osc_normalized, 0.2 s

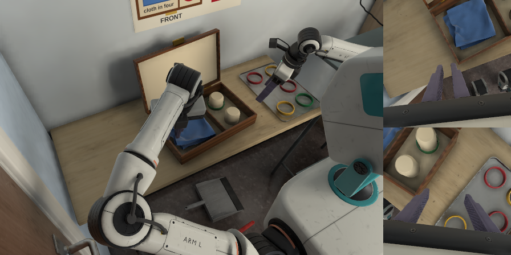R 532 -178 913, 28 17 -95, 52 -85 0, 82. L 453 240 993, 25 2 -97, -25 -96 -8, 19. Base. Camera -22 452 1652, 55 -32 -77, -48 -88 2

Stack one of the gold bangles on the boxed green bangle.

[-0.151, -0.240, -0.051, -0.009, -0.005, 0.173, -0.28, 0.000, 0.000, 0.000, 0.000, 0.000, 0.000, 0.71, 0.000, 0.000, 0.000]
